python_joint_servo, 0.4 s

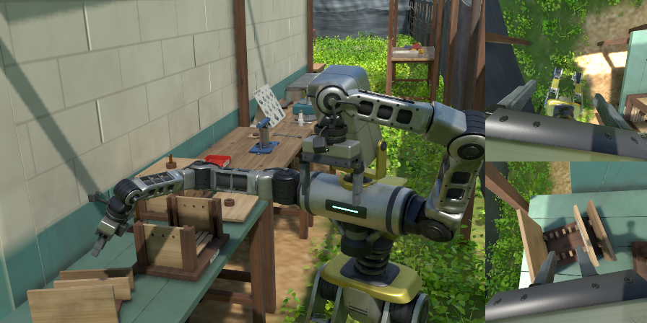R joints 86 82 -79 82 -118 80 58, 459 -623 240, 29 -44 -85, -84 -55 0, 38. L joints 154 19 -110 82 148 -104 59, 334 72 510, 0 0 -100, 0 -100 0, 110. Torso joints 385. Base. Camera 1220 539 906, -75 -59 -30, -61 79 -5
right.servo_j([1.508, 1.423, -1.371, 1.434, -2.063, 1.403, 1.008])
right.gripper.move(0.038)
left.servo_j([2.681, 0.339, -1.917, 1.435, 2.576, -1.814, 1.035])
left.gripper.move(0.110)
torso.move(0.385)
base.move(0.000, 0.000, 0.000)

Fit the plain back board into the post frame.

right.servo_j([1.525, 1.132, -1.443, 1.081, -2.082, 1.258, 0.917])
left.servo_j([2.679, 0.339, -1.916, 1.435, 2.575, -1.815, 1.036])
